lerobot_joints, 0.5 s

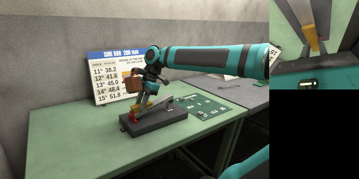R joints 4 -26 124 20 79 -82, 409 48 102, 9 33 -94, -96 27 0, 28. Camera -5 513 447, 64 -66 -39, -71 -70 2
{"j1.pos": 4.4, "j2.pos": -26.3, "j3.pos": 123.8, "j4.pos": 19.9, "j5.pos": 79.0, "j6.pos": -81.8, "grip.pos": 25}

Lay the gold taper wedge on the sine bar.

{"j1.pos": 4.3, "j2.pos": -26.2, "j3.pos": 123.9, "j4.pos": 20.1, "j5.pos": 78.7, "j6.pos": -81.9, "grip.pos": 43}
